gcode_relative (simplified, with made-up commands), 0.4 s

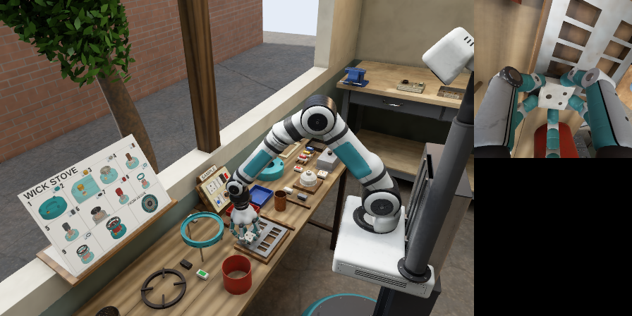R 512 76 57, -15 2 -99, -66 74 12, 45, tips 0 -30 146, 29 -9 146, 19 25 146, -18 25 146, -29 -9 146. Base. Camera 134 960 1056, 35 -76 -54, -92 -39 -5

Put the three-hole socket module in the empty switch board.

G91 G1 X0.0 Y0.0 Z0.0 A0.0 B0.0 C0.0 S48.3
M100 (thumb) 0.0 -6.1 2.0
M100 (index) 10.9 -4.3 4.3
M100 (middle) 7.5 10.0 4.3
M100 (ring) -6.0 8.1 3.0
M100 (little) -7.1 -3.1 2.1
